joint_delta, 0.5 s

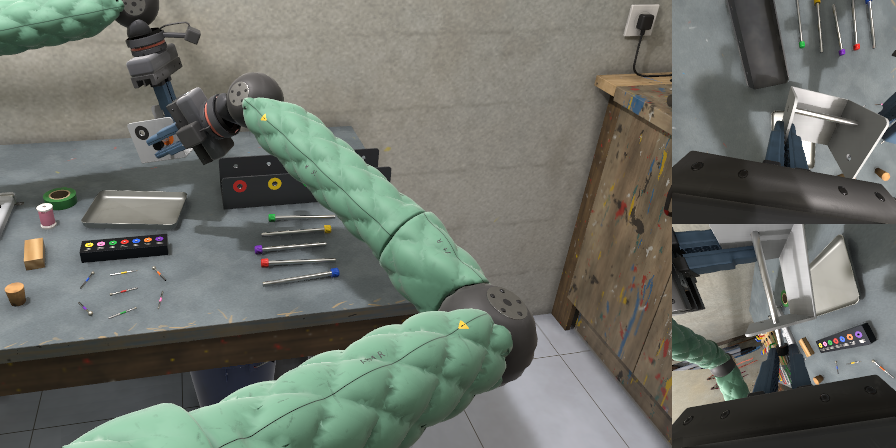R joints 77 24 -69 97 -68 55 -130, 754 183 953, -15 85 -50, 14 -48 -87, 15. L joints 97 47 -86 90 102 -87 -31, 874 252 954, 6 -24 -97, -97 -26 0, 3. Torso joints 483. Camera 5 -512 1402, 77 37 -52, 45 -89 3

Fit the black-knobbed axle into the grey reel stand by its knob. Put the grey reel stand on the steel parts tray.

R499498501494500501494485 L501500501499504498500497
